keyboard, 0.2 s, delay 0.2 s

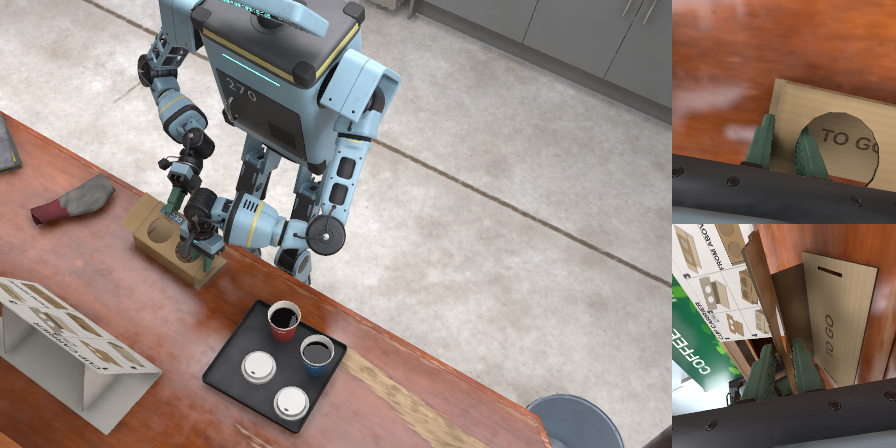R -300 1588 1175, -27 32 -91, 19 94 27, 20. L -203 1626 1037, -2 99 -16, -81 8 59, 22. Base. Camera 1676, 7 80 59, 100 -9 0

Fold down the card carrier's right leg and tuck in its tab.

R> r19 s1 i5 q4 j2 z5 L> x21
